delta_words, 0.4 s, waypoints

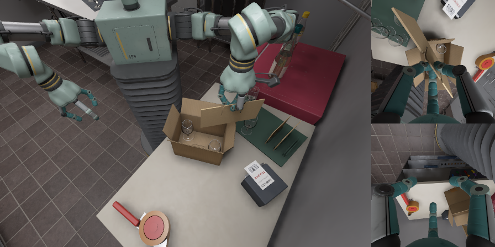R -402 494 390, 21 98 -1, 90 -19 40, 75, tips 0 -45 146, 40 23 146, -39 23 146. L 124 431 348, 1 100 -4, 19 -4 -98, 0, tips 0 9 146, 5 -4 146, -6 -5 146. Base. Camera 754, -5 83 55, 100 6 0

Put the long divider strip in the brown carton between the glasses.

R left 1 open 1i500500500m500500500 L left 99 down 22 away 15 tipaway 1 cw 7 open 8t500483490i483511487m519512486 B500500500
